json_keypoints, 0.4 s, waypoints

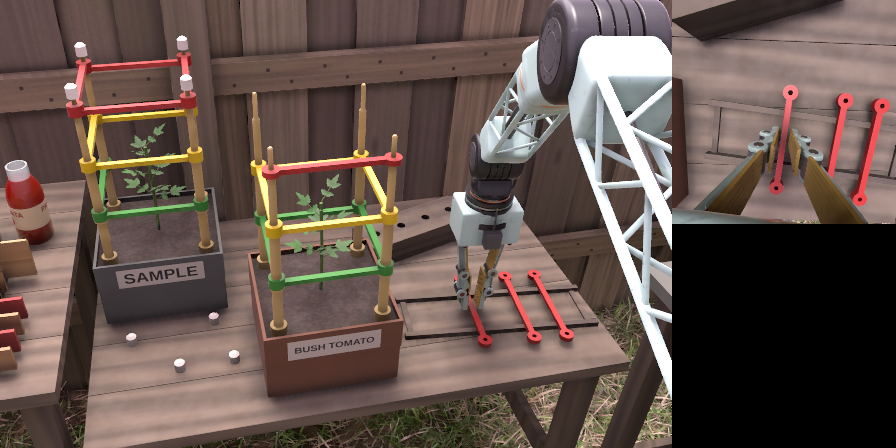R 358 -910 41, 0 1 -100, -90 -43 0, 21. Base. Camera 289 210 1000, 26 -77 -58, -95 -33 1
{"arm": {"points": [358.3, -911.0, 161.3, 376.6, -901.4, 41.4, 339.9, -919.0, 41.3]}, "base": [0.0, 0.0, 0.000]}

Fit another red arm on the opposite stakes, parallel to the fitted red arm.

{"arm": {"points": [358.8, -910.3, 153.4, 377.4, -901.3, 33.4, 340.7, -919.0, 33.3]}, "base": [-0.1, 0.0, 0.000]}
